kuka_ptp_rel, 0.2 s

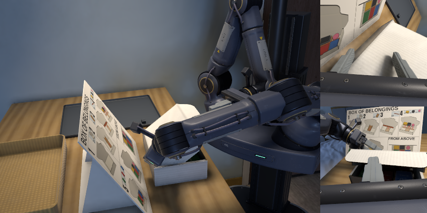R joints -86 41 -14 134 -79 85 -26, 337 -49 173, 91 -41 -10, -41 -91 0, 0. L joints -10 72 28 43 8 85 128, 524 -140 90, -48 -66 -58, -80 6 59, 76. Torso joints 389. Base. Camera 1140 402 586, -70 -59 -40, -63 78 -4

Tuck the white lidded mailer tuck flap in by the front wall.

R: PTP_REL {A1 0.44, A2 -1.17, A3 -0.23, A4 -0.81, A5 -1.34, A6 -0.63, A7 -2.00}
R: GRIP(0.4)
